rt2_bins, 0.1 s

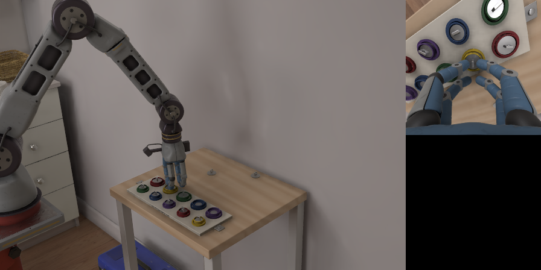R 738 -219 835, 1 0 -100, 43 90 0, 11, tips 18 -14 146, 18 14 146, -18 12 146, -18 -12 146. Base. Camera -123 -1353 1634, 60 69 -41, 74 -67 -5

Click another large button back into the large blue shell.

0 130 128 131 128 128 128 227 128 128 128 128 128 128 128 129 128 128 127 128 128 128 128
